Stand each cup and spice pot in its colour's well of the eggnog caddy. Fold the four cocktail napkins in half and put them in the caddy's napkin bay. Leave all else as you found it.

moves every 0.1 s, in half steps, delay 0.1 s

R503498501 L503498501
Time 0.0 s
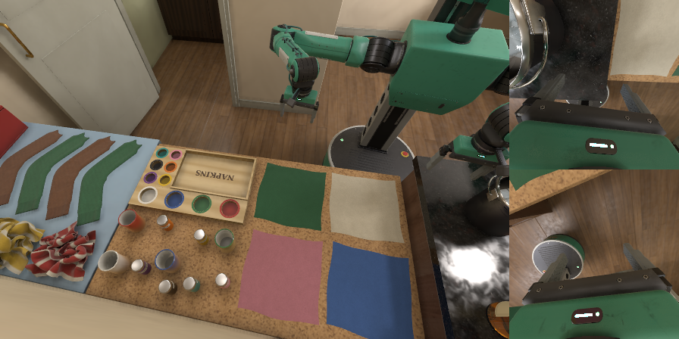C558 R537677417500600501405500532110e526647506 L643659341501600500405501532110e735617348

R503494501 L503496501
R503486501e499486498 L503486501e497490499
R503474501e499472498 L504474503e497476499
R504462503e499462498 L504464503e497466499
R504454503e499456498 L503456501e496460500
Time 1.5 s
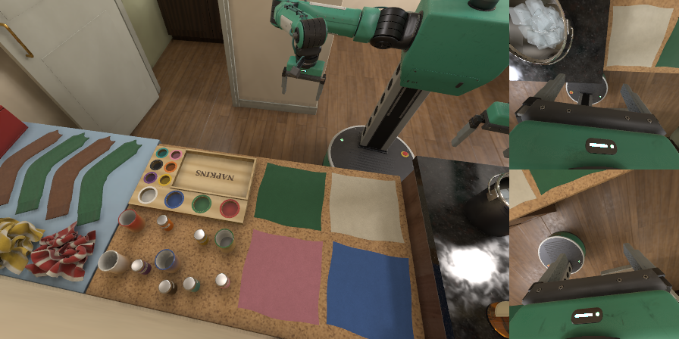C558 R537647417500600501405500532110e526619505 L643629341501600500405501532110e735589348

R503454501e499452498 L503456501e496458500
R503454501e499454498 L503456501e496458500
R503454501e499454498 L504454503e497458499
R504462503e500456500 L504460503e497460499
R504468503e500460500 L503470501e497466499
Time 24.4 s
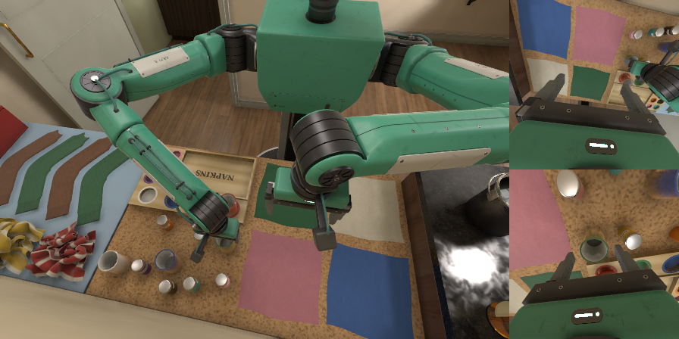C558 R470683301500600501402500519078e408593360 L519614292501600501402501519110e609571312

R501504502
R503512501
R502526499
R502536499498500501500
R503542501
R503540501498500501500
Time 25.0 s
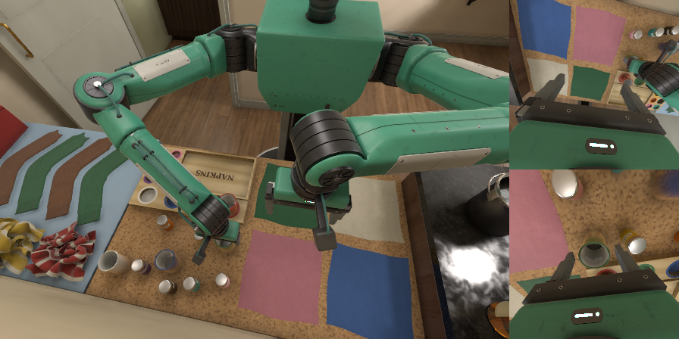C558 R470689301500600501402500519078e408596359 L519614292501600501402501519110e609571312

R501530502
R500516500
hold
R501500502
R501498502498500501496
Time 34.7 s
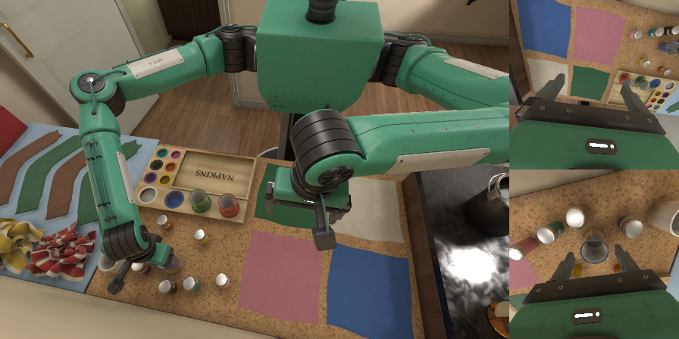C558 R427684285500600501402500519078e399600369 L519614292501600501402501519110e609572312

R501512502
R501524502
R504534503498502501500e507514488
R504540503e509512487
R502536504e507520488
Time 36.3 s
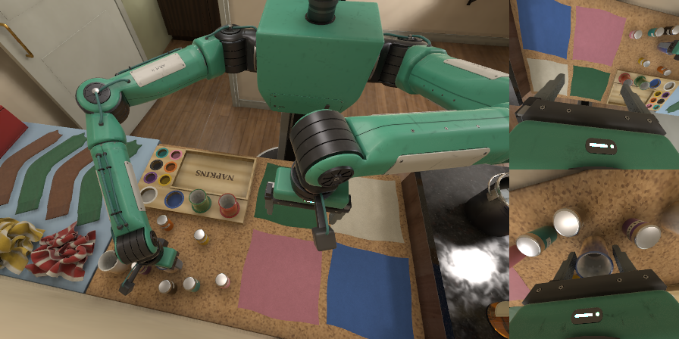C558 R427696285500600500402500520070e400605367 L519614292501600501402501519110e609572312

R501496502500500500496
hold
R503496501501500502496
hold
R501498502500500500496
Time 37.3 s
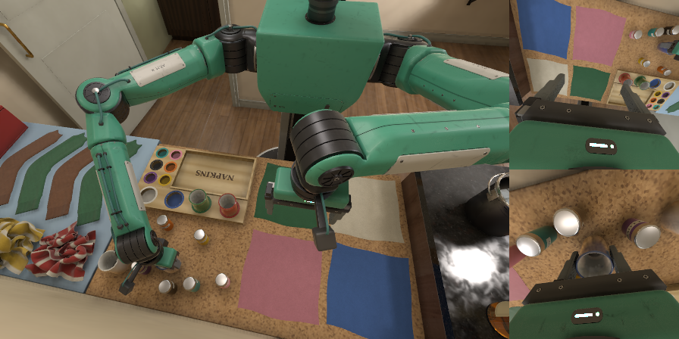C558 R427696285500600500402500520059e400605368 L519614292501600501402501519110e609572312

R504490503
R504480503
R503462501
R503446501
R504432503
R503424505e497470508
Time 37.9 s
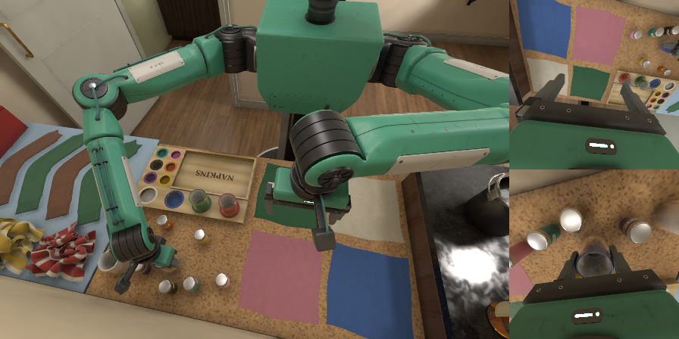C558 R427689285500600500402500520059e399602369 L519614292501600501402501519110e609572312

R500430513e496466511
R500442522e491476518
R500462540e482488531
R496478555e477490540
R493488572
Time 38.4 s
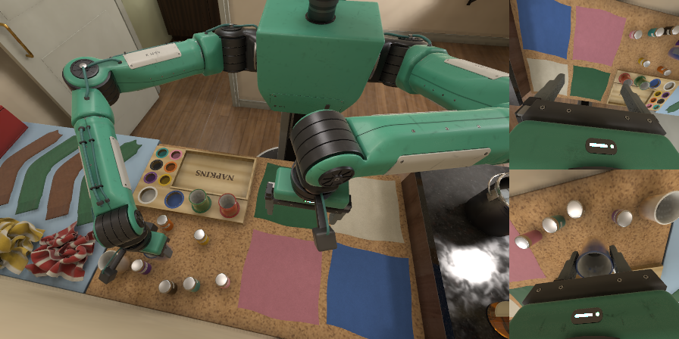C558 R427673290499600499402500520059e395595376 L519614292501600501402501519110e609572312

R493494586
R492498593
R494496592
R494498592e474506575
R491498591
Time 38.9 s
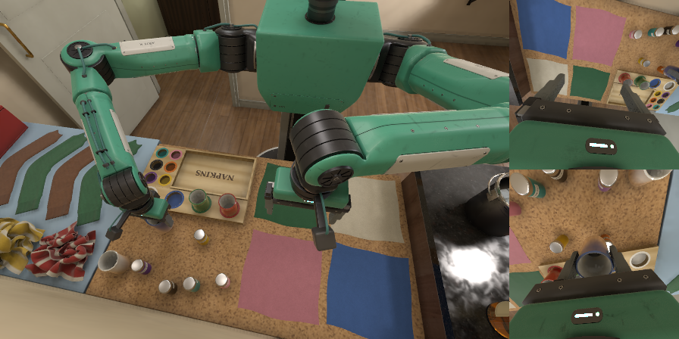C558 R424672313500600499402500520059e386596396 L519614292501600501402501519110e609572312

R492500588
R492504584
R495514571
R496524555
R498538537
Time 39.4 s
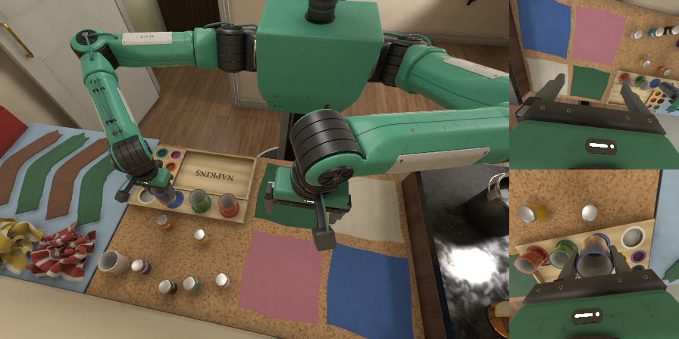C558 R422673334500600499402500520059e380601418 L519614292501600501402501519110e609572312

R501544520
R502542508
R502536504e503498483
R501524502
R503512501
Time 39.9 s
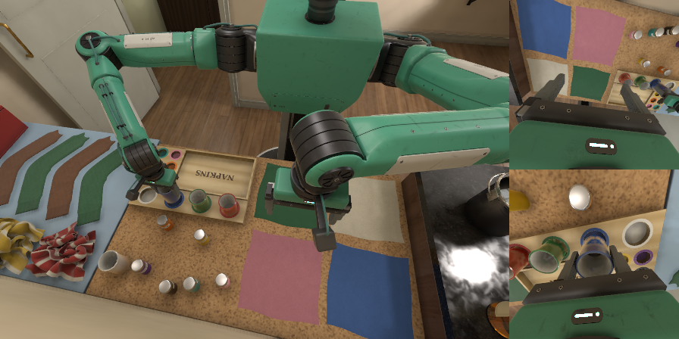C558 R421686341500600500402500520059e380604420 L519614292501600501402501519110e609572312

R503504501
hold
hold
hold
R501500502
R500504500
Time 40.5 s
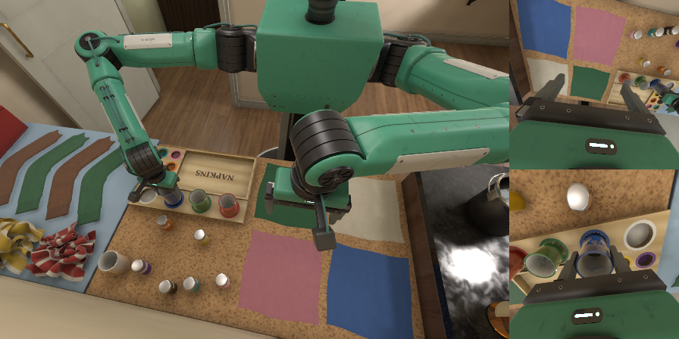C558 R421688341500600500402500520059e380604420 L519614292501600501402501519110e609572312

R502506499502500499500
R502506499
R501506502
R501506502
R503506501
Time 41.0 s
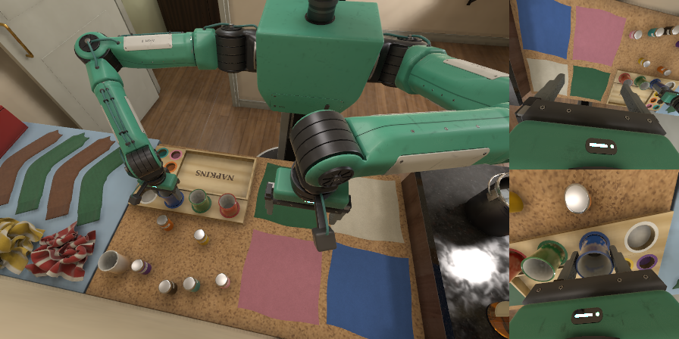C558 R421690340501600501402501520059e380604418 L519614292501600501402501519110e609572312

R503506501
R503506501
R502506504
R502508504
R503508501
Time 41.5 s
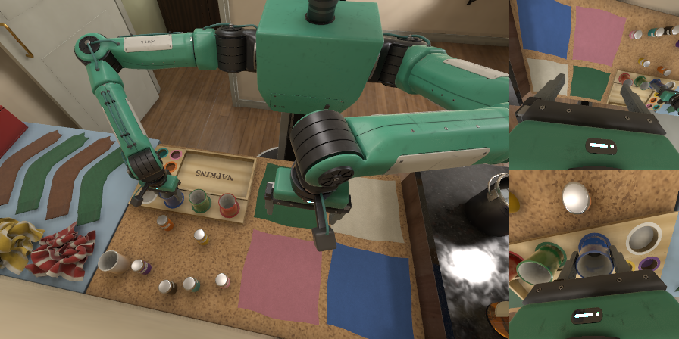C558 R421693340501600501402501520059e380605418 L519614292501600501402501519110e609572312

R503506501
R503496501
hold
hold
hold
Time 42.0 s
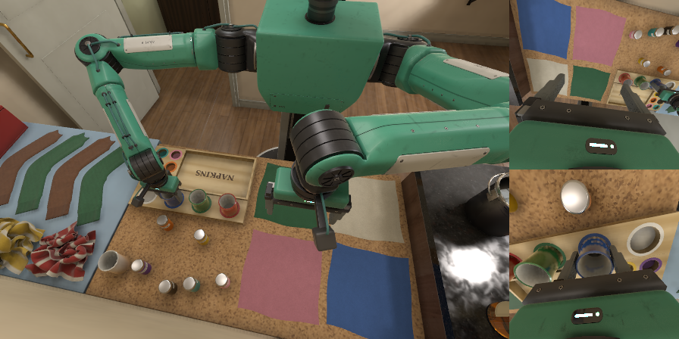C558 R421694340501600501402501520059e380605417 L519614292501600501402501519110e609572312

hold
hold
R501498502500500500519
hold
hold
hold
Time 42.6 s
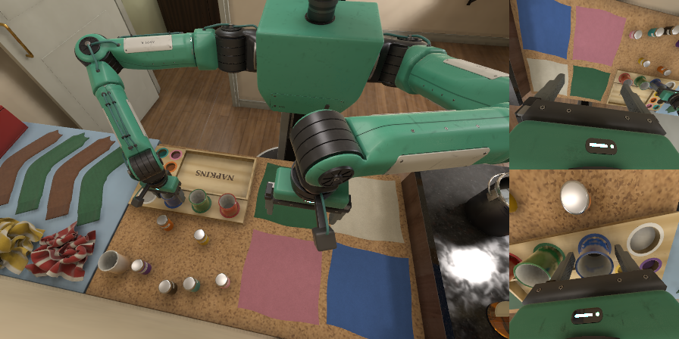C558 R421694340501600501402501520078e380605417 L519614292501600501402501519110e609572312

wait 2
R503490501
R503480501
R501464502
R500450500
R497446495
R492450484
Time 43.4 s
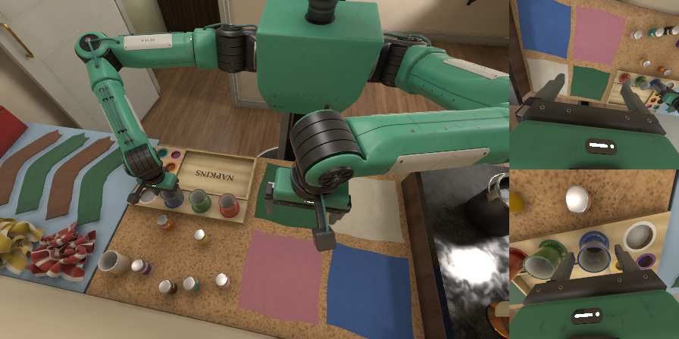C558 R421687340501600501402501520078e380604420 L519614292501600501402501519110e609572312

R482464468
R472478456
R463490442e508480452
R456496432e510482442
R453496427e512488438
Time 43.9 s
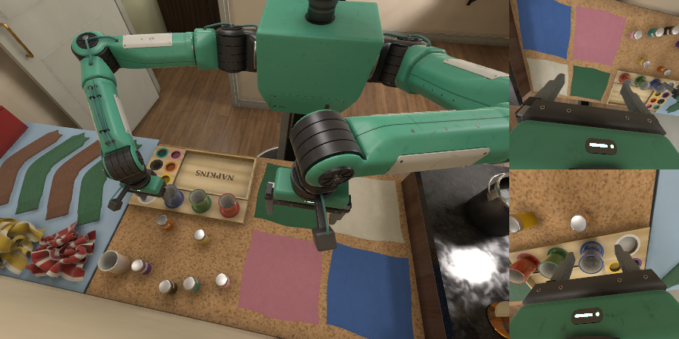C558 R414679330501600501402501520078e381601414 L519614292501600501402501519110e609572312

R453500427
R453498425
R453496425
R453498427
R453500427e528500424
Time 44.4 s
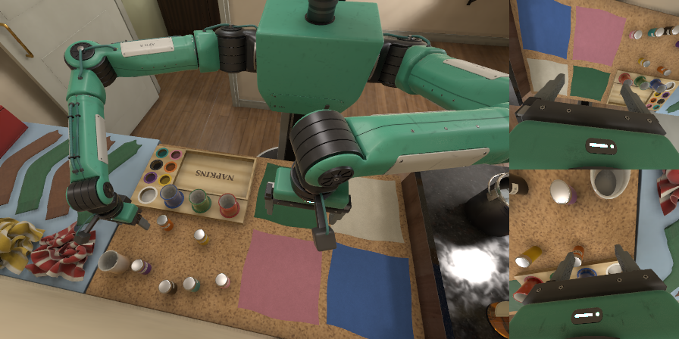C558 R400679308501600501402501520078e385599397 L519614292501600501402501519110e609572312

R454508429
R457516434498498501500
R461516443
R470512457
R482506473
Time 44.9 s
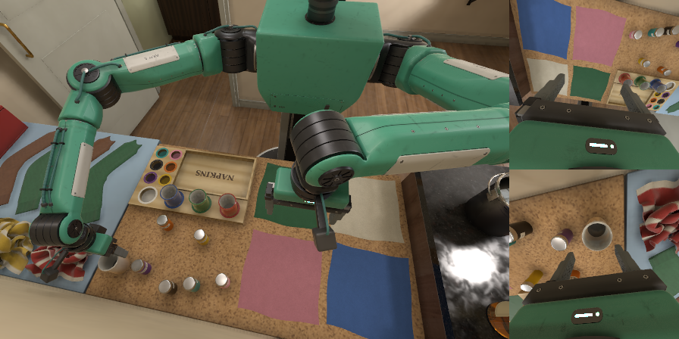C558 R388682289501600501402501519078e393602379 L519614292501600501402501519110e609572312

R490502485
R497496493
hold
hold
hold
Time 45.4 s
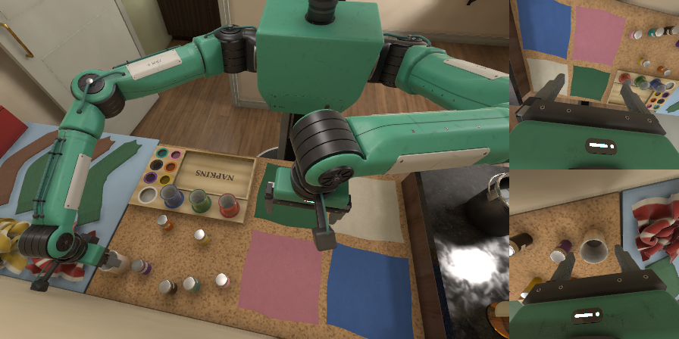C558 R384683284501600500402500519078e395604374 L519614292501600501402501519110e609572312

R504504503
R504512503
R503524501
R501534502e511512481
R502538504501502502500e510518484
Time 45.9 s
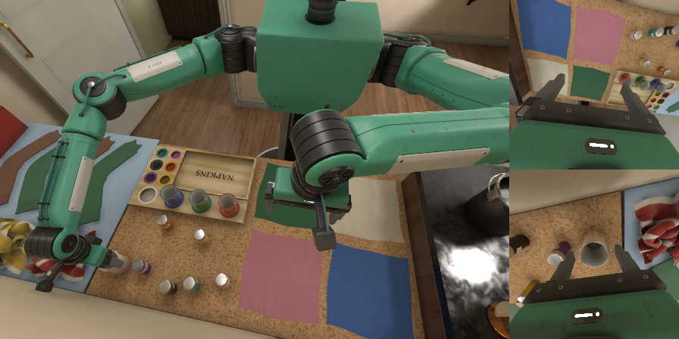C558 R385688284501600500402500519078e396606374 L519614292501600501402501519110e609572312

R504536503e510522484
R504528503
R503514501
R502506504
hold
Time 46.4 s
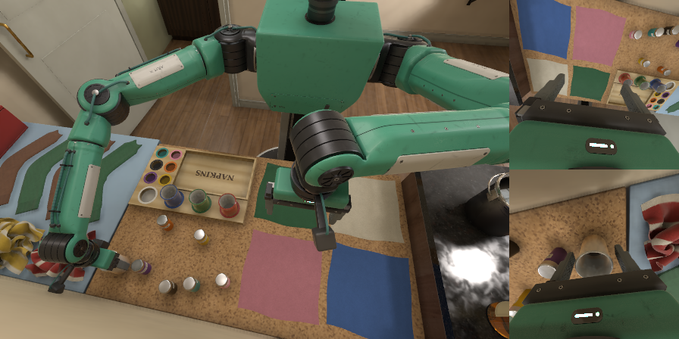C558 R385696284500600501402500520078e397609372 L519614292501600501402501519110e609572312

hold
R503496501500500500496
hold
R503496501500500500496
hold
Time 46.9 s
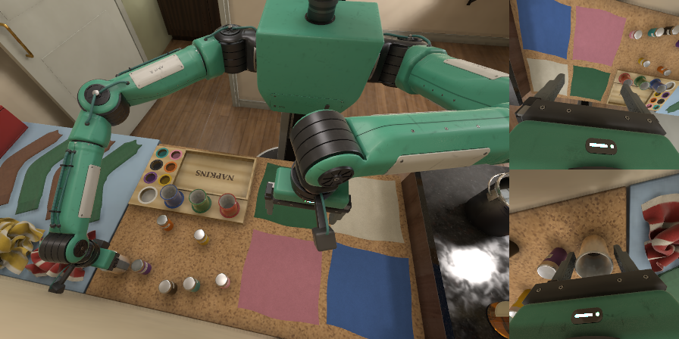C558 R385696284500600501402500520069e397609372 L519614292501600501402501519110e609572312

R504498503498500501496
hold
R502496504500500500496
hold
R503496501500500500496
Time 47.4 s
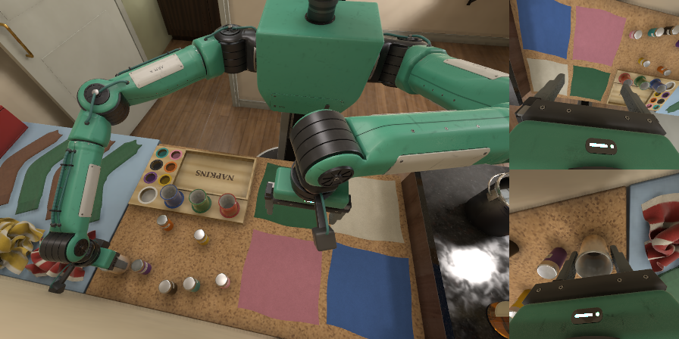C558 R385696284500600501402500520062e397609372 L519614292501600501402501519110e609572312

hold
R503496501500500500496
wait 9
R502488504
R504476503
R504460503
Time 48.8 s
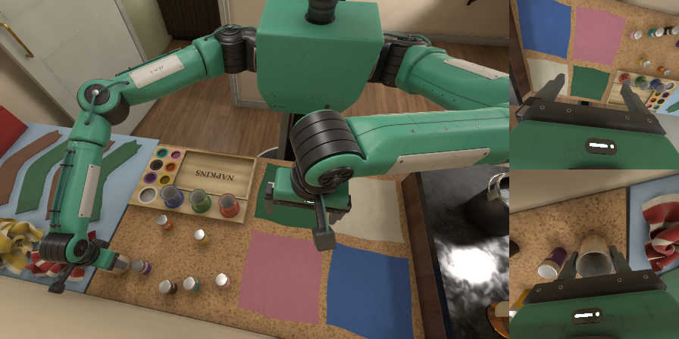C558 R385696284500600501402500520059e397609372 L519614292501600501402501519110e609572312

R504446505
R506442513
R508448525e488474521
R509462542e481476534
R511478559e474484548
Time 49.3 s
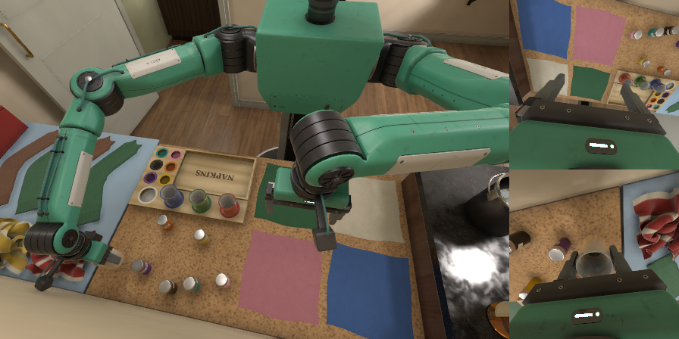C558 R385683287500600501402500520059e394603377 L519614292501600501402501519110e609572312

R514488575e470488566
R516494588
R518496591
R519498593
R519496593501500502500
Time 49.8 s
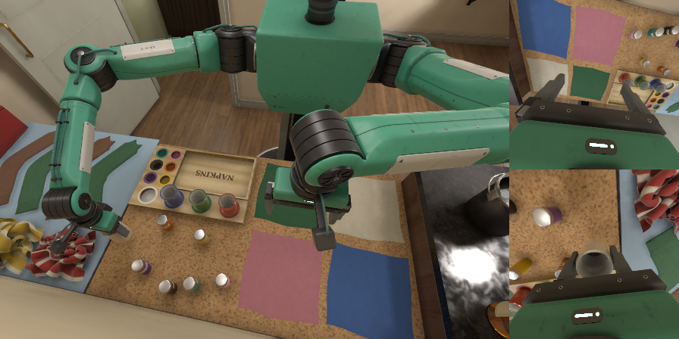C558 R389681308500600500402500520059e385600398 L519614292501600501402501519110e609572312

R517496594
R516496592e487514579
R518500591e492514580
R516506583
R514514569
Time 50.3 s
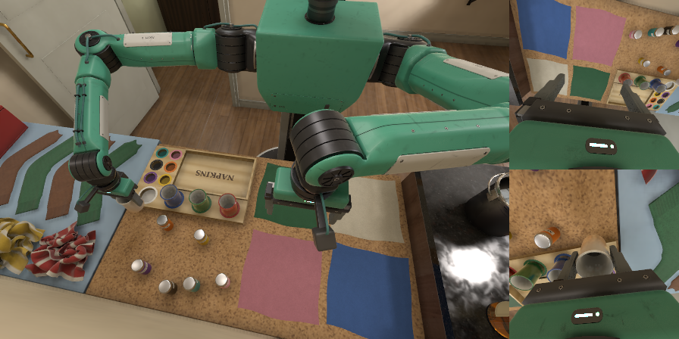C558 R393681333499600500402499520059e380604423 L519614292501600501402501519110e609572312

R511524550
R508528534
R504522518
R503514507
R502506504
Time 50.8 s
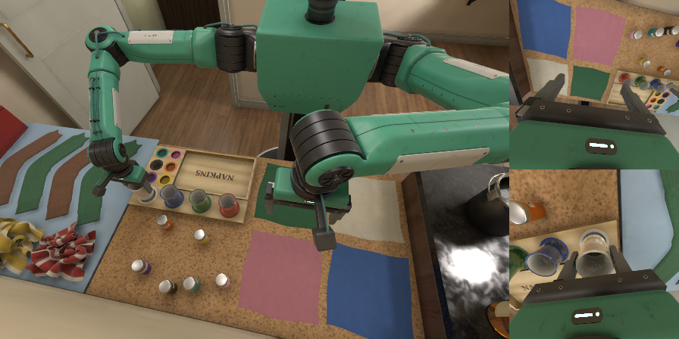C558 R395687345500600501402500520059e380608434 L519614292501600501402501519110e609572312

hold
hold
hold
R501498502
R500502500499500498500
R500506500
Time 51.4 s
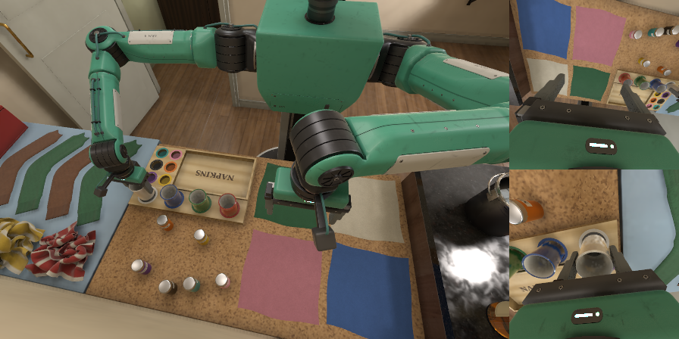C558 R395688345500600501402500520059e380608434 L519614292501600501402501519110e609572312

R501506502
R503506501
R503506501
R503506501
R503506501
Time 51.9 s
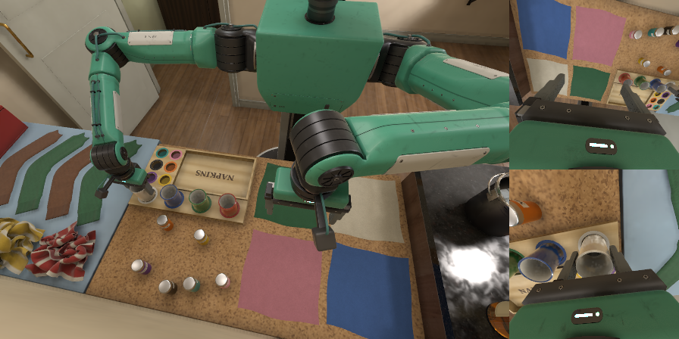C558 R395691345501600500402501520059e380608433 L519614292501600501402501519110e609572312

R501508502
R501508502
R503506501
R503504501
R503504501
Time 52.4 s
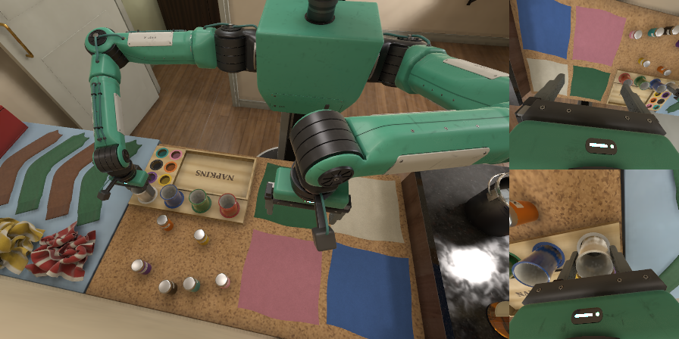C558 R395694345501600500402501520059e380608432 L519614292501600501402501519110e609572312

R501496502
hold
hold
hold
hold
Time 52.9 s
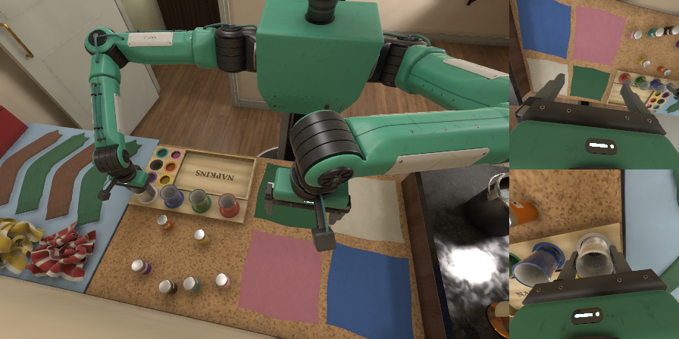C558 R395694345501600500402501520059e380608432 L519614292501600501402501519110e609572312

hold
R504498503501500502519
hold
hold
R501496502
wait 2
R503498501
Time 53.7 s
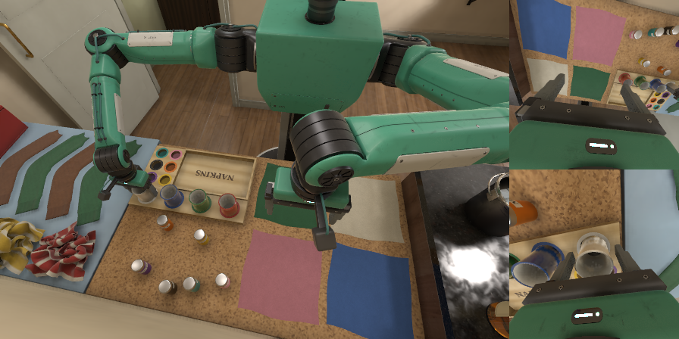C558 R395694345500600501402500520078e380608432 L519614292501600501402501519110e609572312

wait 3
R503490501
R503480501
R503464501
R503452501
R504446494
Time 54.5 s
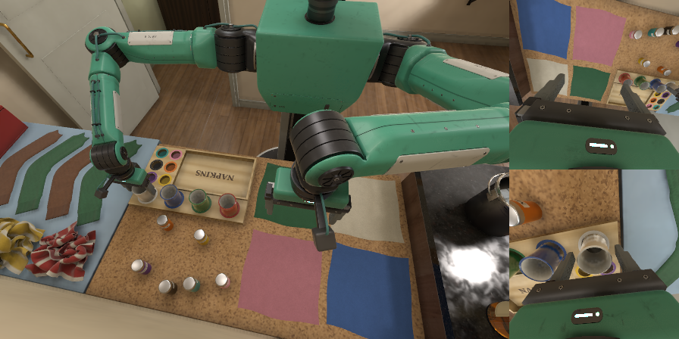C558 R395689345500600501402500520078e380608433 L519614292501600501402501519110e609572312

R505450482499500498496
R509462464
R511478450500500500496
R513488431
R515494421501500502496e506474408
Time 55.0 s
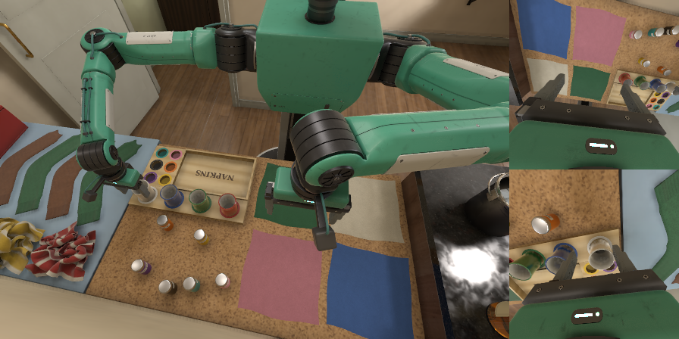C558 R396679336501600500402501520070e380606428 L519614292501600501402501519110e609572312

R519498415e512472401
R517498412500498500496
R518498413
R516498414498500501496
R516498414
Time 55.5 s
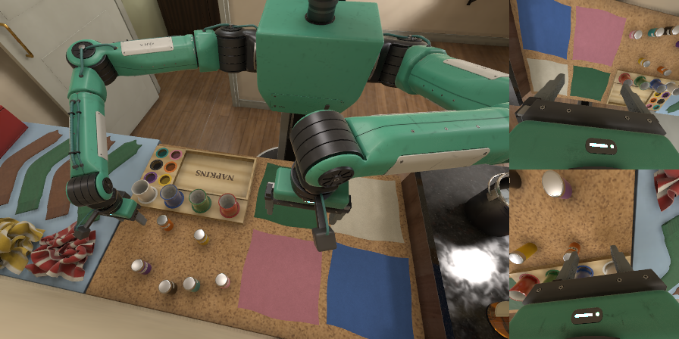C558 R401679311501600502402500519058e383600402 L519614292501600501402501519110e609572312

R518498413e534498410
R518508418e539502410
R515516421e541510415
R512524434e540514427
R511526450500500500497e535520443
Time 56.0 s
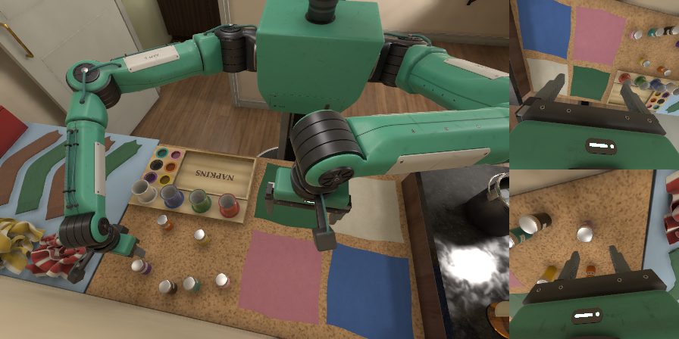C558 R404682288500600501402500519058e393601379 L519614292501600501402501519110e609572312

R508516467e526516458
R505506482498500501500
R504498494
hold
hold
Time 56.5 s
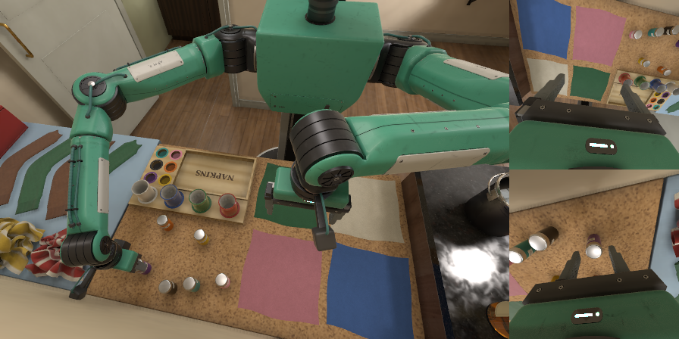C558 R406686281500600501402500519055e398603370 L519614292501600501402501519110e609572312

hold
R501502502
R501510502
R503524501
R503536501
R504540503498500501500
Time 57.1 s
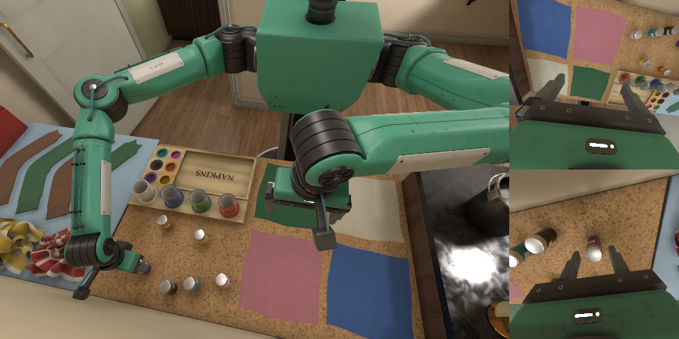C558 R406690281500600501402500519055e398605370 L519614292501600501402501519110e609572312

R504538503
R504526503
R504514503
R501506502
hold
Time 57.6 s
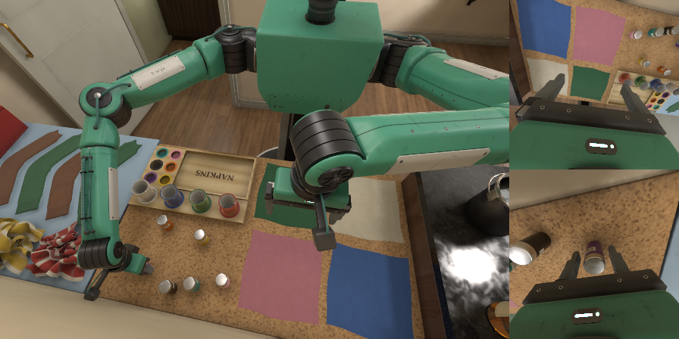C558 R406698281500600500402500519055e399609369 L519614292501600501402501519110e609572312

hold
R502496504498500501496
hold
R503496501500500500496
hold
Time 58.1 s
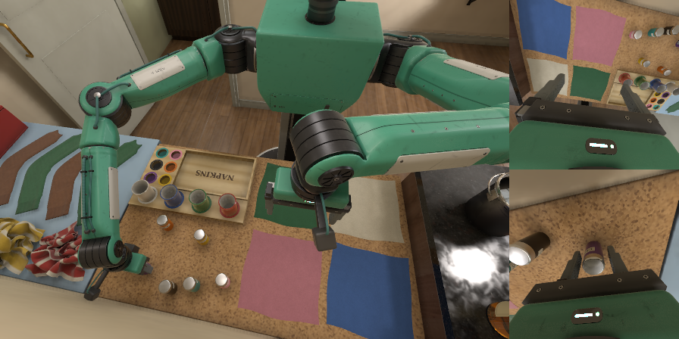C558 R406699281500600500402500519048e399610369 L519614292501600501402501519110e609572312

R503498501501500502496
hold
R502496504500500500496
hold
R501496502500500500496
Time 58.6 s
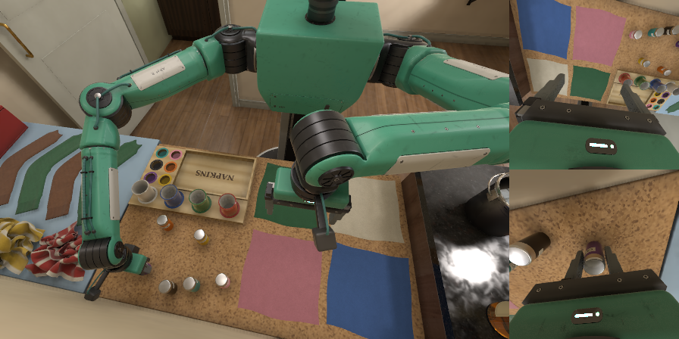C558 R406699281500600500402500519040e399610369 L519614292501600501402501519110e609572312

hold
R503498501500500500496
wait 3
R503498501500500500496
hold
hold
R504490503
